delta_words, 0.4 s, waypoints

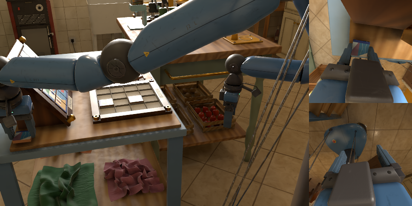R 289 598 1016, 0 100 0, 36 0 93, 94. L -395 477 737, -4 97 25, 98 0 18, 49. Base. Camera 1399, -1 46 89, 100 1 0

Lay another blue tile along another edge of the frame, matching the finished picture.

R up 89 L right 9 up 90 close 3 B500500500
